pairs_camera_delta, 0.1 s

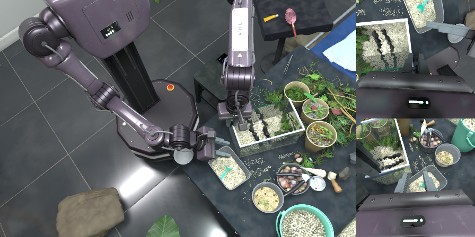R 175 113 1014, 82 25 51, 0 89 -45, 36. L 199 17 1042, 6 46 89, -100 7 3, 13. Camera 1155, -16 -43 -89

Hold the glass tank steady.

R: position x=+44 y=-16 z=+0 rotation rx=-0.4 ry=-2.1 rz=-6.8 | L: position x=+48 y=-13 z=-1 rotation rx=-0.4 ry=-4.2 rz=-4.1 grip=-13
